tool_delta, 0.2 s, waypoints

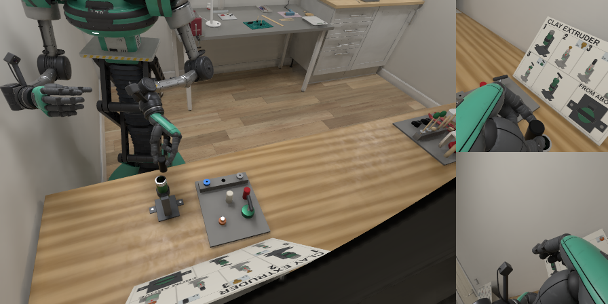R -364 385 559, 96 6 28, 28 -43 -86, 96, tips 15 -12 123, 21 106 124, 4 106 125, -13 107 122, -28 104 102. L -156 533 460, -15 65 -75, -98 -1 19, 8, tips 15 -32 124, 15 -65 125, 7 -45 63, -10 -43 56, -22 -41 51. Camera 737, 5 73 69, 100 -7 0

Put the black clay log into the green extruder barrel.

R500500500 L510500512500500500492t501487496i502513496m500500500r500500500l501501501
